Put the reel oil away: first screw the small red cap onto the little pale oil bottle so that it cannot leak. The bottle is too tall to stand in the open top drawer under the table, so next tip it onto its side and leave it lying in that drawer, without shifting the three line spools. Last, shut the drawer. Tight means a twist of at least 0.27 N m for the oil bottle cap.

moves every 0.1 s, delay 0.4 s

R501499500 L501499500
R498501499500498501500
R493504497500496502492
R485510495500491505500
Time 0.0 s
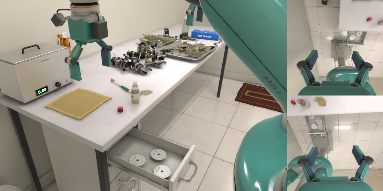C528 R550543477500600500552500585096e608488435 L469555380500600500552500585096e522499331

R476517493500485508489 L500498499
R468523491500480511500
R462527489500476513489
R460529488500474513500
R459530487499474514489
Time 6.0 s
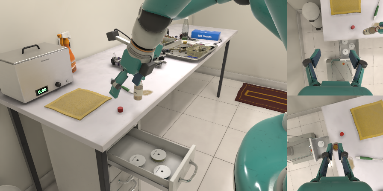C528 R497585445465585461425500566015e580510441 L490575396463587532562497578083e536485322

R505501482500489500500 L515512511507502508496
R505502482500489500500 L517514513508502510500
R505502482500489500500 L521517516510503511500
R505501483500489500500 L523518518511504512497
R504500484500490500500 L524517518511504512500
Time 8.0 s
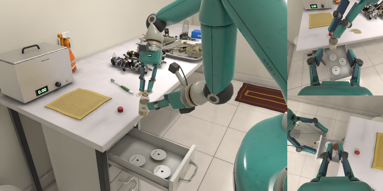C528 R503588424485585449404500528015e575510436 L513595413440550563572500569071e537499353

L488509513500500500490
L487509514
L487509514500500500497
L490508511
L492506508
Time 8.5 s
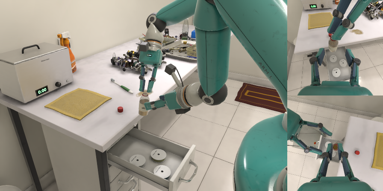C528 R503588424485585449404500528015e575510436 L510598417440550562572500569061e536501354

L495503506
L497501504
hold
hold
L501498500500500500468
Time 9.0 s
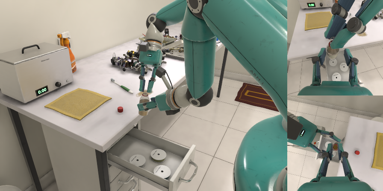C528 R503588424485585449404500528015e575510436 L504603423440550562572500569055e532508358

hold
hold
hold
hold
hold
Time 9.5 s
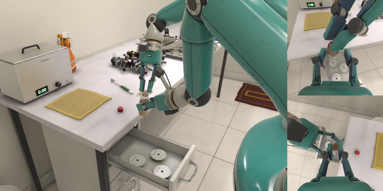C528 R503588424485585449404500528015e575510435 L503603424440550562572500569052e531509358

hold
L502499500500501501500
hold
hold
R501498500500500500500
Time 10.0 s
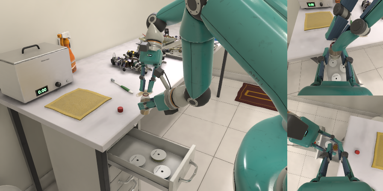C528 R503588425485585449404500528015e575510436 L503603424440550562572500570033e531509358

hold
L501499500
hold
hold
R501498500
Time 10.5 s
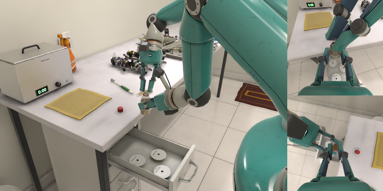C528 R503588425485585450404500528015e575510436 L503603424440550563572500569033e531509358

hold
hold
R500498499500500500521
hold
hold
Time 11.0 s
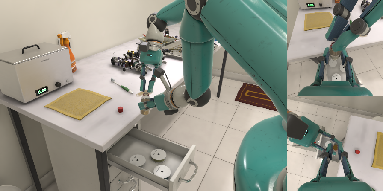C528 R503588425485585450404500528015e575510436 L503603424440550563572500569032e531509358

R501499500
R501499500500500500504
R501496500
R500491501500500500506
R497488507499503501500
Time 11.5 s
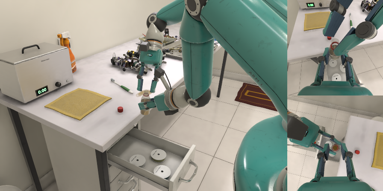C528 R503588425485585449404500528036e575510436 L503603424440550563573500569033e531509358

R493489516498507501503
R486501523498512501500
R477519526497518502500
R473530526496520503500
R472533526497521503503
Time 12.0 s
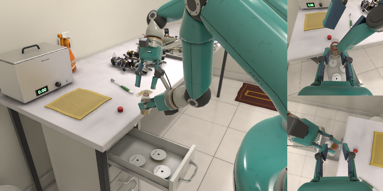C528 R501584429482584449406500533047e576510437 L503603424440550563573500569033e531509358

R476529523497519502500
R480523518498515502500
R486516513499511502500
R492510508499507501500
R496504504500504501500
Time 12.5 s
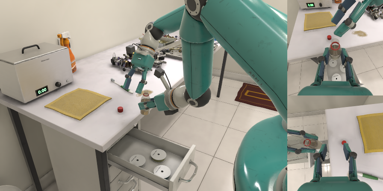C528 R489597441463580453421500561049e572521442 L503603424440550563573500569033e531509358

hold
R500499500
R500498500500500500500
hold
R501499499
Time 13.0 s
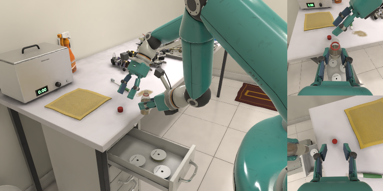C528 R483605447455579458431500572050e569529444 L503603424440550563573500569033e531509358

R499502497
R496506495500500500494
R493513492
R491518489500500500492
R491519489
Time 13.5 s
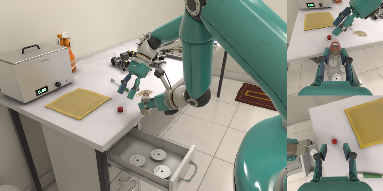C528 R483605446455579458431500573050e569529444 L503603424440550563573500569033e531509358

R492515491
R494510493
R497506496
R499503498
R500500499
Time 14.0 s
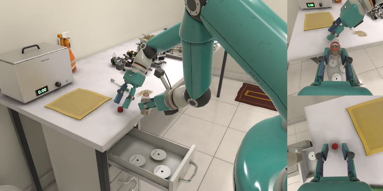C528 R478614441456579457431500572041e564537441 L503603424440550563572500569033e531509358

hold
R501498499500500500471
hold
hold
hold
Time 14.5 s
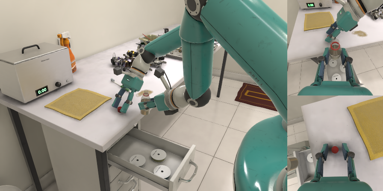C528 R477617440455579457431500573041e563539441 L503603424440550563573500569033e531509358

hold
hold
hold
hold
hold
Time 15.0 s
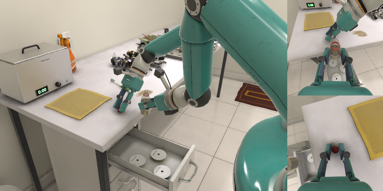C528 R477617440455579457431500573021e563539441 L503603424440550563573500569033e531509358

hold
R500493500
R500486500
R501474499500499500500
R504464498500497500500
R512457495500491500500
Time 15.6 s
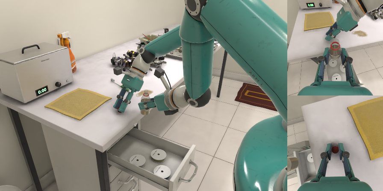C528 R477616440455579457431500573021e563539441 L503603424440550563573500569033e531509358

R521456491500485500500
R528459489500481500500
R531462487500478500500
R533465484500477500500
R534470481499478499500
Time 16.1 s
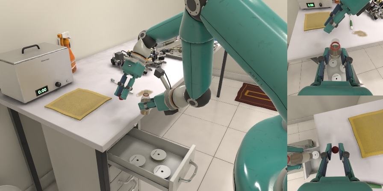C528 R482597438461579452423500563020e567526440 L503603424440550563573500569033e531509358

R529483479499484499500
R522497479500492500500
R515503484500497500500
R508503490
R504501495
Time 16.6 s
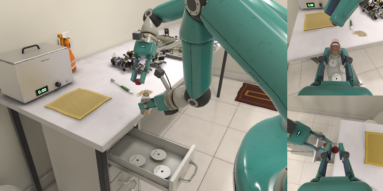C528 R497581431479579442406500533020e573516439 L503603424440550563573500569033e531509358

hold
hold
hold
R500501499
R500503498
